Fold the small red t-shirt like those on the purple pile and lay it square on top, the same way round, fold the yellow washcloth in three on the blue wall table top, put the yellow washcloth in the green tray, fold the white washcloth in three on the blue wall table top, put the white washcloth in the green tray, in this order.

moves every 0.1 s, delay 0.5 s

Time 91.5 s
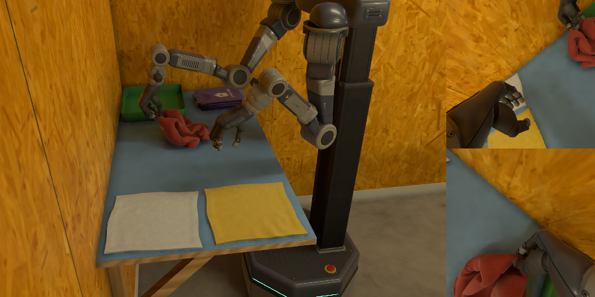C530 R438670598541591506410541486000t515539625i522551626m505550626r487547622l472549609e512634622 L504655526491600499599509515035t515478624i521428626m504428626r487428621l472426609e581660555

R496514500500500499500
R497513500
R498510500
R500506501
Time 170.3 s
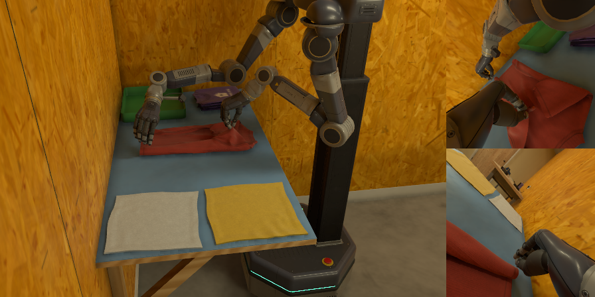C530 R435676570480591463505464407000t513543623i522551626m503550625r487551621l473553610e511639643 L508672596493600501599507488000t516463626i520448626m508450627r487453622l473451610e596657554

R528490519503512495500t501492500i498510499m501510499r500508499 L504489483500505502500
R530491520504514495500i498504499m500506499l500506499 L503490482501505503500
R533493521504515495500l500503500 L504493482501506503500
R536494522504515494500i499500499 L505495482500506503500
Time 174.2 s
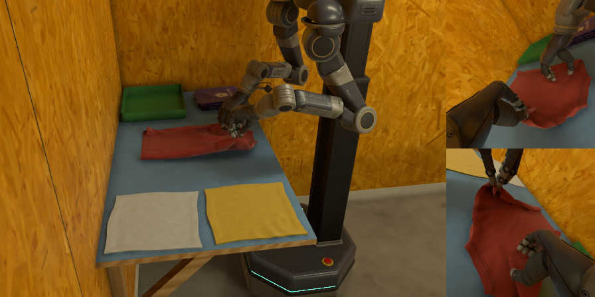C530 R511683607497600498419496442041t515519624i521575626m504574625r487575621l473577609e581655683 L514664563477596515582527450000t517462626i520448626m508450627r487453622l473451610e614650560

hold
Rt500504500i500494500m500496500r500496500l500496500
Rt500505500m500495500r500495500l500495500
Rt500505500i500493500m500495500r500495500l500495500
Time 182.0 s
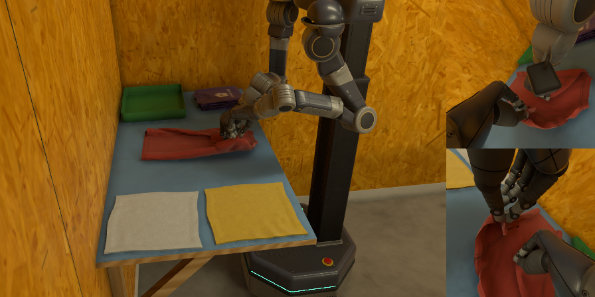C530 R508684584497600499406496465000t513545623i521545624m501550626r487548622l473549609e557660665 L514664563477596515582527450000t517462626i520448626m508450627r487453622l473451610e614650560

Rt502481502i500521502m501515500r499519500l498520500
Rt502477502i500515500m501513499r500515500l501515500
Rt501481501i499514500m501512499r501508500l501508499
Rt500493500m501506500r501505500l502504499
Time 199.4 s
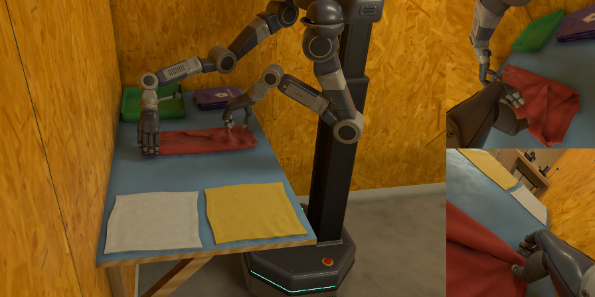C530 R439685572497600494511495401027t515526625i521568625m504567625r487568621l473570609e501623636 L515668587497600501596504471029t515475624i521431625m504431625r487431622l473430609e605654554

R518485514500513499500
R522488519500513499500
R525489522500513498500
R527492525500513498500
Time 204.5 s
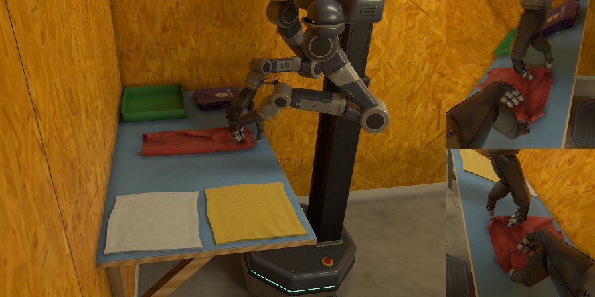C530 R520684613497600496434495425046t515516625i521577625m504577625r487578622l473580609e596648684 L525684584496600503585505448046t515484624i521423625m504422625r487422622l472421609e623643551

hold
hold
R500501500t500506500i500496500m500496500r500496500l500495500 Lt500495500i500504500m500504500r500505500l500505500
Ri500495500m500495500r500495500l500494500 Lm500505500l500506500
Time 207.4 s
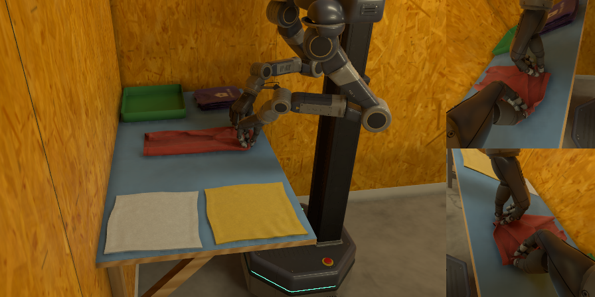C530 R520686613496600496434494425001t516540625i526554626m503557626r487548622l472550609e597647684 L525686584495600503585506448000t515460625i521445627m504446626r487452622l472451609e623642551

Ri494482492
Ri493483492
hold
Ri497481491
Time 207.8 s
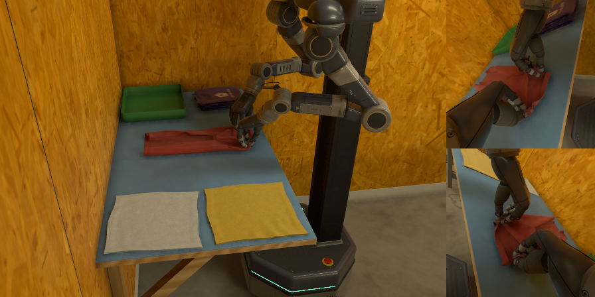C530 R520686613496600496434494425000t515543624i526553626m502555625r488547622l472550609e597647684 L525686584495600503585506448000t515460625i520445626m505447626r487452622l472451609e623642551

hold
hold
Ri498480491
hold
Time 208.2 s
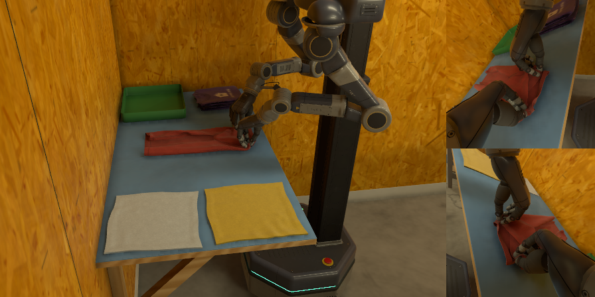C530 R521686613496600496434494425000t512544624i521554626m502555625r488547621l472550609e597647684 L525686584495600503585506448000t515460625i520445626m505447626r487452622l472451609e623642551

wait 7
R500498501 L501498499
R500494501 L500494499
R499489501 L499489499
R499486501 L499486499500500499500
R499486501501500499500 L499485499
R499486501 L499486499499500499500
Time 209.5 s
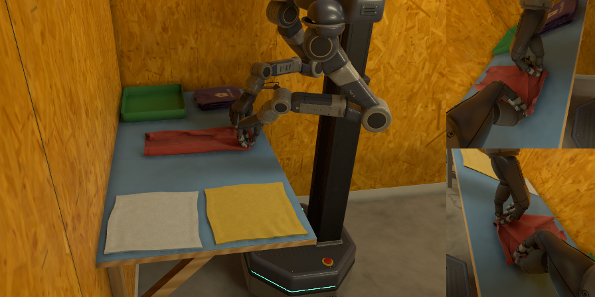C530 R520686613497600496434495425000t513544624i523554626m502555625r488547621l472550609e597647684 L525685584495600503585505448000t515460625i520445626m505447626r487452622l472451609e623642551

R499487500 L499488499
R500490500 L499490499
R500495500
hold
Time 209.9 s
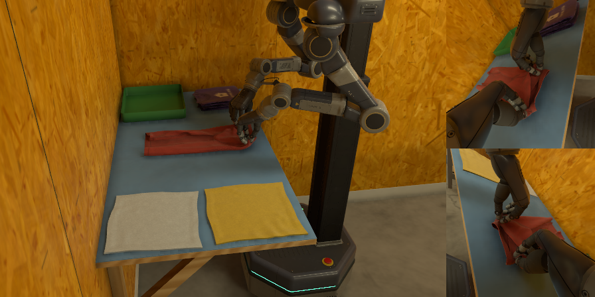C530 R520680614497600497434496425000t513544624i523554626m502555625r488547621l472550609e595648683 L525679584497600503585504448000t515460625i520446626m505447626r487453622l472451609e622644552

hold
R497492500501500500500 L497492500
R494485500 L493485500
R491481499 L490481499499500499500
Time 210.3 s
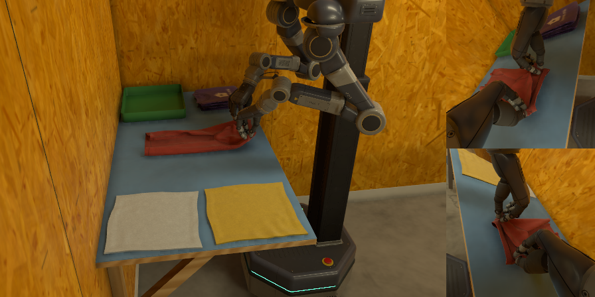C530 R520676614497600497434496425000t513544624i523554626m502555625r488547621l472550609e594650682 L524676583497600502585504447000t515460625i520446626m505447626r487453622l472451609e620645552

R488480498501500499500 L489480498
R486479498 L486479498499500499500
R484479498501500499500 L484480498
R481480497501500499500 L481480498499500499500
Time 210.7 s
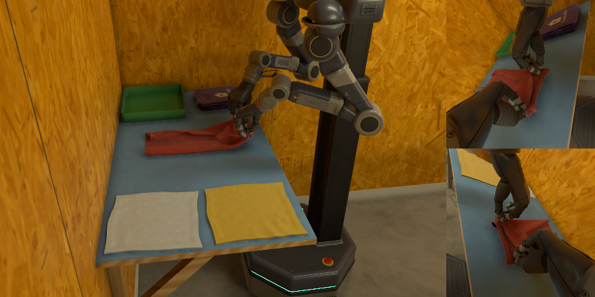C530 R518673614497600498434497425000t513544624i523554626m502555625r488547621l472550609e590652681 L523673583497600502585504447000t515460625i520446626m505447626r487453622l472451609e616648553

R478480497501500498500 L478480497499500497500
R474481497501500497500 L474481496500500496500
R471482496501500496500 L470482496501500496500
R469485495501500496500 L468485496501500496500
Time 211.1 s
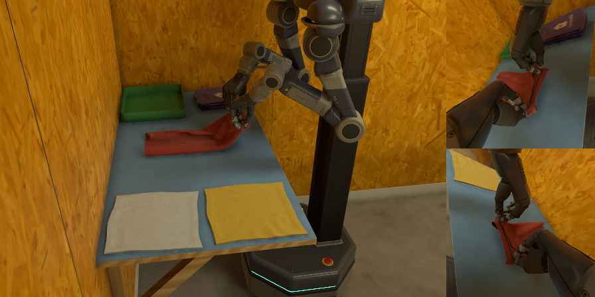C530 R512664613499600499434498425000t513544624i523554626m502555625r488547621l472550609e577658673 L517664582498600501585502447000t515460625i520446626m505447626r487453622l472451609e601656556

R467489495501500496500 L468489495500500496500
R466492495500500495500 L467492495500500495500
R465494495500500494500 L465494495501500494500
R464497495501500493500 L464496495501500494500
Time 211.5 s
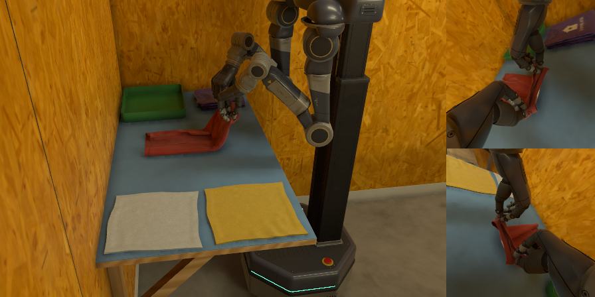C530 R501655611503600500434502425000t513544624i523554626m502555625r488547621l472550609e555660663 L505655581503600501585498447000t515460625i520446626m505447626r487453622l472451609e574660561

R464498495501500493500 L464498495501500494500
R464501495501500493500 L464501495501500493500
R465504495501500493500 L465504495501499493500
R467507495501500493500 L466507495501499493500
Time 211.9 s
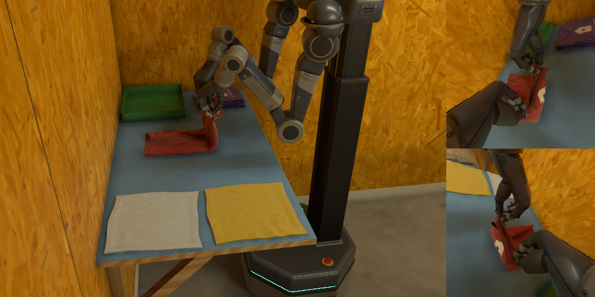C530 R483651608513599502434510425000t513544624i523554626m502555625r488547621l472550609e536656657 L488651578513599502584490447000t515460625i520446626m505447626r487453622l472451609e553657563

R468510496501500493500 L468510495501500493500
R470511496501500494500 L470511495501500494500
R473512496501501494500 L473512496501500494500
R476513497501501495500 L476514497501500494500
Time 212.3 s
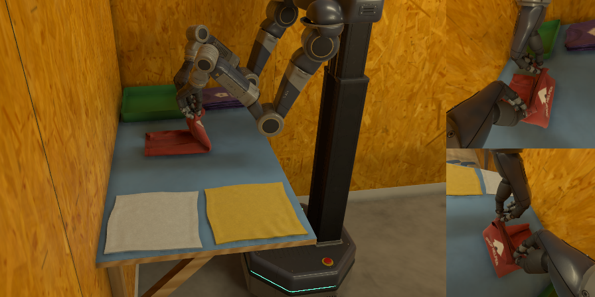C530 R469652606524597504436518425000t513544624i523554626m502555625r488547621l472550609e521649653 L474652576523597504583482447000t515460625i520446626m505447626r487453622l472451609e537650563

R478515497500500495500 L478515497500500495500
R480516497500500495500 L481515497500500496500
R483516498501500496500 L483516498501500496500
R486514499501500497500 L486515498501500497500
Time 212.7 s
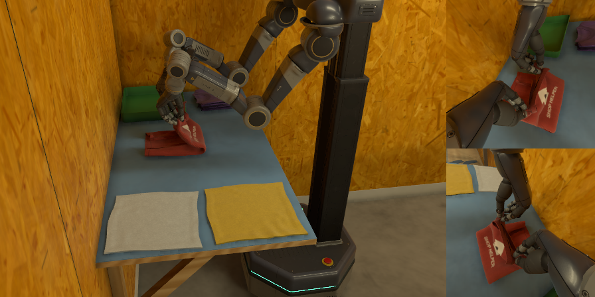C530 R456657604535594505439527426000t513544624i523553626m502555625r488547621l472550609e512642650 L460657574535594505580473447000t515460625i520446626m505447626r487453622l472451609e527643561

R489512499500500497500 L489513498500499497500
R494507499 L495507499
R499502500
hold
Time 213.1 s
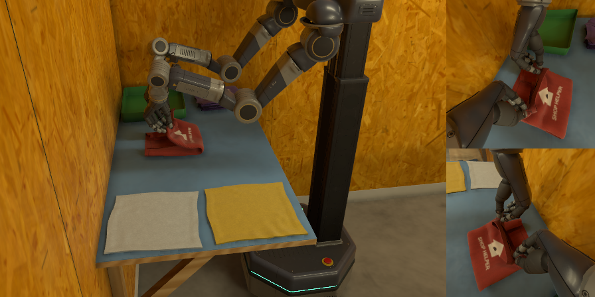C530 R446664603543590506441533426000t513544624i523553626m502555625r488547621l472550609e505635648 L451664573543590506578467446000t515460625i520446626m505447626r487453622l472451609e520636560

hold
hold
hold
R497503500 L497504499
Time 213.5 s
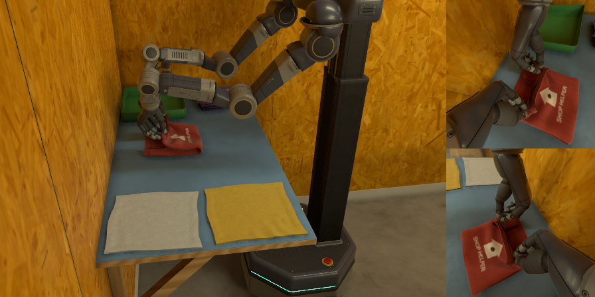C530 R443668602545589506442535426000t513544624i523553626m502555625r488547621l472550609e503632648 L448668572545589507577465447000t515460625i520446626m505447626r487453622l472451609e517633559

R493508499501500499500 L493508499500500499500
R491511499501500498500 L491511499501500498500
R491513499500500498500 L491513499501500498500
R492514499500500498500 L492514499500500498500
R494514499 L493514499
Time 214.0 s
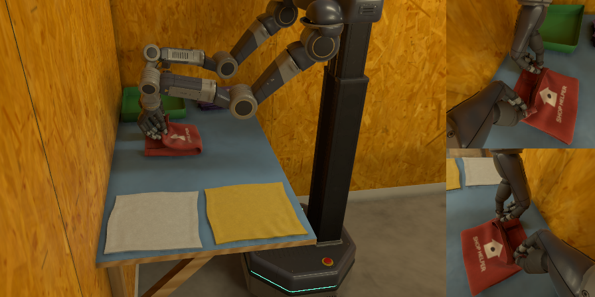C530 R443668602545589506442535426000t513544624i523553626m502555625r488547621l472550609e502632648 L448668572545589507577465447000t515460625i520446626m505447626r487453622l472451609e517633559

R496513499500500500500 L495513499500500499500
R497511500500501499500 L497511499
L499505499
R501501500500500501500
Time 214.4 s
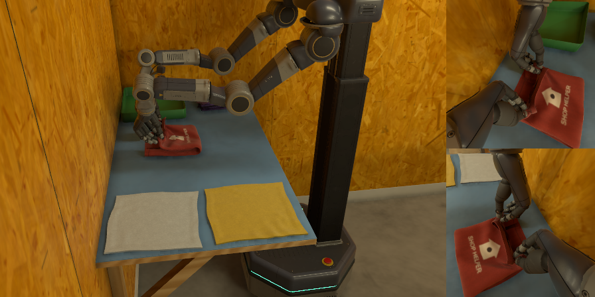C530 R439674602548587507444537426000t513544624i523553626m502555625r488547621l472550609e498626646 L444674571548587508576463446000t515460625i520446626m505447626r487453622l472451609e513628558

hold
L502500501
R502499501
hold
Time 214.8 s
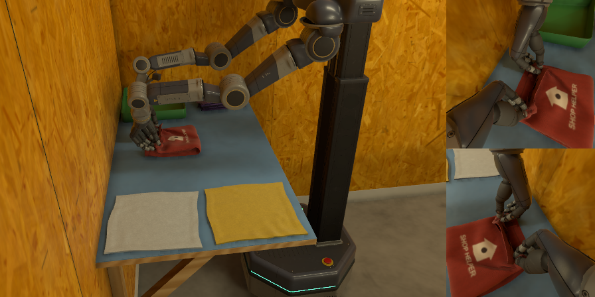C530 R436679601550586507444539427000t513544624i523553626m502555625r488547621l472550609e496621645 L441679571550586508575462446000t515460625i520446626m505447626r487453622l472451609e511623557

R502499501
hold
L503498500
hold
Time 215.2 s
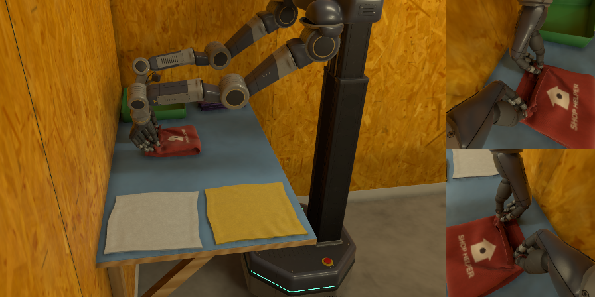C530 R436680601549587507444538427000t513544624i523553626m502555625r488547621l472550609e496622645 L441680571549587508575462446000t515460625i520446626m505447626r487453622l472451609e511624557

hold
hold
Rt506531484i496482492 Lt504466483i499521491
Rt505521490i497488495m502494497r500504501l499504500 Lt503476489i500514494m499505496r500496500l499496501
Rt503501498i498502499m502503499r500511501l499509501 Lt501495496i500500498m499496498r500490500l499490501
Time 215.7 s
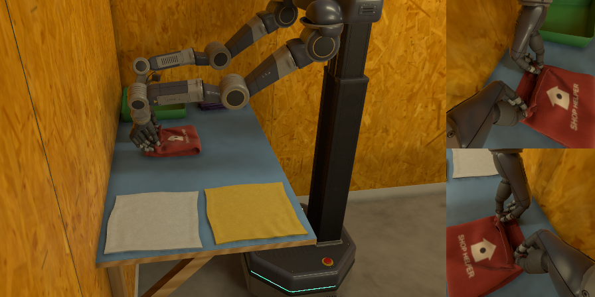C530 R436680601549587507444538427000t513544624i523553626m502555625r488547621l472550609e496622645 L441679571549587508575462446000t515460625i520446626m505447626r487453622l472451609e511624557

Rt502487500i499512500m502508499r500514501l500514500 Lt500510499i500488500m499490499r500486501l499483501
Rt502484501i498512500m501508500r500510500 Lt500512500i499489500m500490500r501491500l500487500
Rt501484501i498508499m500507500r500508499 Lt500513501i500491499r500492500l501495499
Rt500494500i499502499m500503500l500504500 Lt500505500i500498499l501498499
Ri500499500m500500501 Lt500501500i500501500m501500500
Rt500502500m500499500 Lm500501500
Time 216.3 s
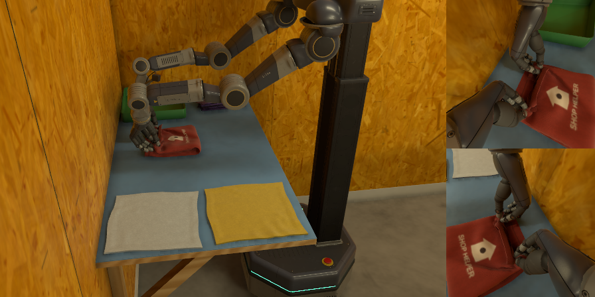C530 R436680601549587507444538427003t514541623i522558626m504559625r488557622l472558610e496622645 L441679571549587507575462446003t515460623i521442625m504442625r487443622l471441610e511624557

Rt500505500i501500500m500500499r500497500l500497500 Lt500499500i500499500r500502500l500502500
Rt501509498i500498499m500499499r500496500 Lt500494499i500501499m500502499r500504500l500504500
Lt500494499r500504500
Rt500504499
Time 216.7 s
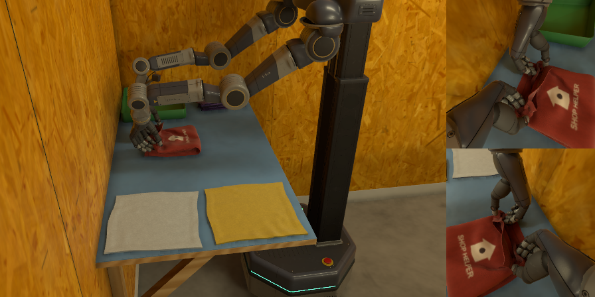C530 R436680601549587507444538427022t515528624i521565625m504565626r488565621l472566609e496622645 L441679571549587507575462446021t515471624i521435625m504435625r487436622l472434609e511624557

hold
Rt500499500
Rr500499500 Lt500501500
Rt500498501i500501500
hold
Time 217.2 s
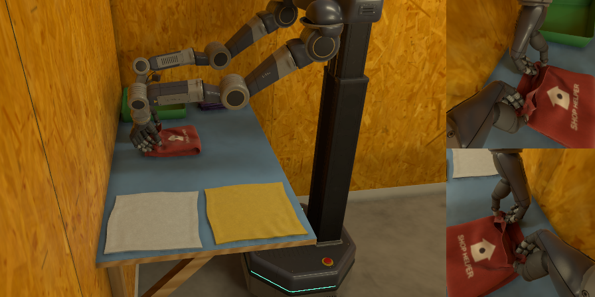C530 R436680601549587507444538427013t516536622i521563625m504564625r488561621l472563609e496622645 L441679571549587507575462446015t515466623i521436625m504437624r487440622l472437609e511624557

hold
R503499501t500499500l501499500
R504498501
Rt500498501i500501501
Rm500501501
hold
Rt500501500i500499500m500499500r500499500l500499500
hold
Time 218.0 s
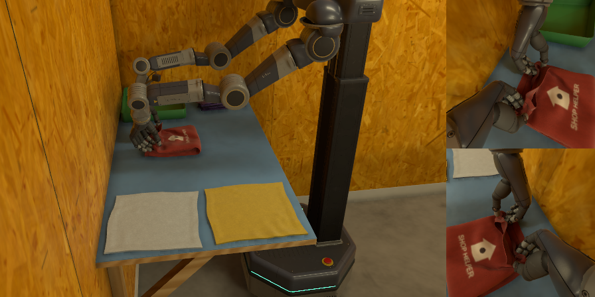C530 R437679602549587507444538427015t515534623i521564625m504564625r488560621l473562609e497623645 L441679571549587507575462446015t515466623i521436625m504437624r487440622l472438609e511624557

R500499500500500501500 L501499500500500501500
R499500499499500503500r500499500 L499500501500500504500
R498501499499500506500 L498500501499500506500
R496501499499500508500 L497501501499500507500
R495501499499500508500 L495501500499500508500
R495501498499500509500 L494501500498500509500
R495501498498500510500 L494501500498500510500
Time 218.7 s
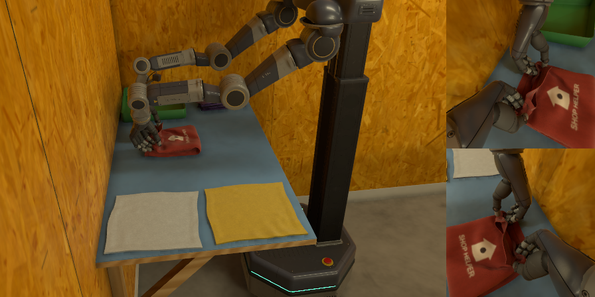C530 R436679601548587507443537427016t515533624i521564625m504564625r488559621l473561609e497623645 L441679571548587507576463446015t515466623i521436625m504437624r487440622l472438609e512625557

R495502499498500510500 L495502500499500510500
R494502499498500511500 L494502500499500511500
R493501499499500511500 L493501499498500511500
R492500500499500511500 L492500499498500511500
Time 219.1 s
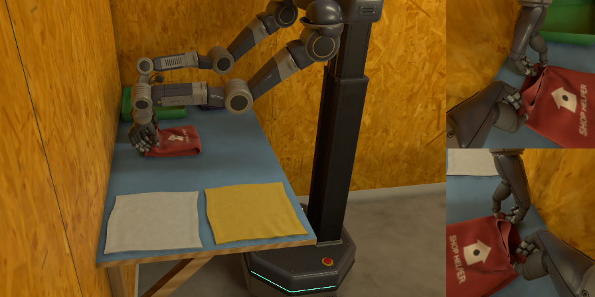C530 R433680601538592506440529426016t515533624i521564625m504564625r488558621l473561609e500629646 L438680571538592506580471447015t515466623i521436625m504437624r487440622l472438609e515630558

R490500499498500511500 L490500499498500511500
R489500499498500510500 L489500498499500510500
R488499499499500510500 L489499498499500510500
R492497499499500509500 L492497499499500509500
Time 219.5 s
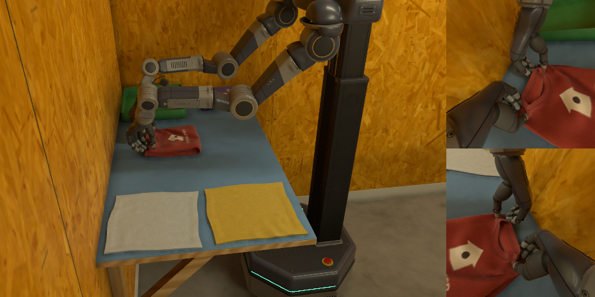C530 R429682600520598503435516425016t515533624i521564625m504563625r488558621l473561609e505635648 L433682570521598503584484448015t515466623i521436625m504437624r487440622l472438609e520636559

R498492499499500506500t500496500m500501500r500506500l500506500 L498492500499500506500t500504501i500500501m500498501r500495500l500495500
R501485500499500504500 L501485500499500504500
R502480501499500503500r500505500 L501480500499500503500
R501483501 L501483500500500502500
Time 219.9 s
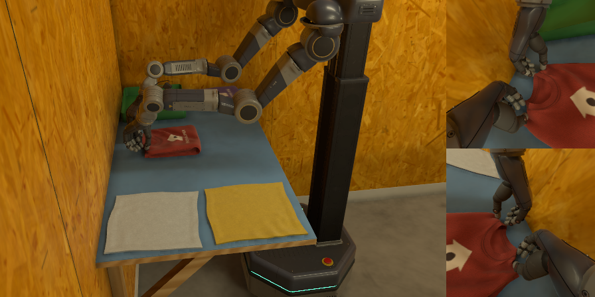C530 R423682599505600501434504425016t515533624i521564625m504563625r488558621l473561609e507637649 L427682570505600501585496448015t515466623i521436625m504437624r487440622l472438609e522638559

R501492500
L501498500
hold
hold
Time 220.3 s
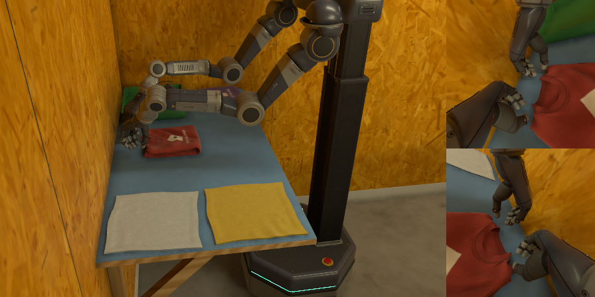C530 R422677599498600499434498425019t515530624i521564625m504564625r488564621l473566609e509639650 L426677569498600500585502448019t515470624i521436625m504436625r487436622l472433609e524640560

hold
hold
R500499500
hold
